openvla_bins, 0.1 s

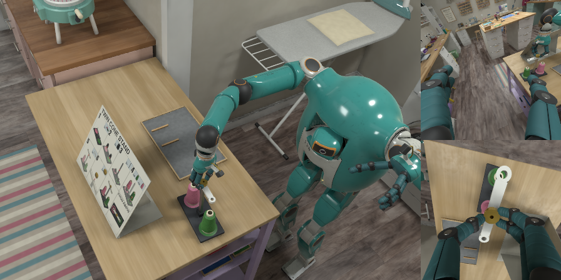R -24 142 1437, -6 65 76, -70 51 -49, 18, tips 0 -18 145, 12 19 146, -12 16 145. L 434 125 1124, -89 45 2, -25 -53 81, 126, tips 0 75 145, 12 -74 147, -12 -74 147. Base. Camera 2207, 7 -66 -75

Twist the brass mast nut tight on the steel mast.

129 128 128 126 155 160 6 128 128 128 128 128 128 128 128 128 128 128 128 128 128 128 255 128 128 128 128 128 128 128 128 128 128 128 128
